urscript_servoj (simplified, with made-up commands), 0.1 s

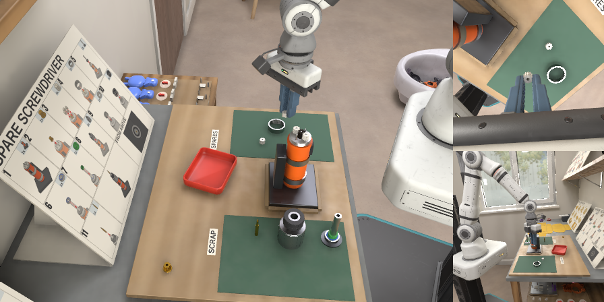R joints -26 13 129 1 39 -41, 404 172 132, -1 0 -100, 92 -40 -1, 10. Torso joints 450. Camera 201 911 734, 31 -65 -70, -90 -43 1
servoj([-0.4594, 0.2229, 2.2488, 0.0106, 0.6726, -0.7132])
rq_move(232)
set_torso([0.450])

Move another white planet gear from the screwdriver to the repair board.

servoj([-0.4248, 0.3367, 2.2791, 0.0026, 0.5246, -0.7429])
rq_move(255)
